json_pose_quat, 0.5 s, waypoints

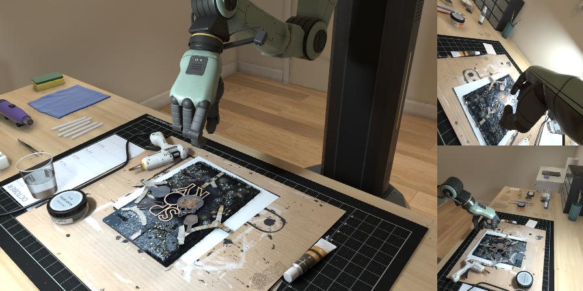R 728 42 123, 4 -4 -100, 91 41 2, 17, tips 22 31 129, 23 82 131, 8 52 89, -13 48 80. Camera 1190 528 506, -62 -60 -51, -67 74 -6
{"arm": {"position": [0.728, 0.042, 0.123], "rotation": [0.026, 0.544, 0.839, -0.006], "gripper": 0.017, "thumb": [0.022, 0.031, 0.129], "index": [0.023, 0.082, 0.131], "middle": [0.008, 0.052, 0.089], "ring": [-0.013, 0.048, 0.080]}}

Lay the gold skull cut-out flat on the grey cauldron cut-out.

{"arm": {"position": [0.724, 0.042, 0.124], "rotation": [0.021, 0.543, 0.839, -0.009], "gripper": 0.018, "thumb": [0.022, 0.030, 0.129], "index": [0.023, 0.081, 0.131], "middle": [0.008, 0.053, 0.089], "ring": [-0.013, 0.048, 0.079]}}
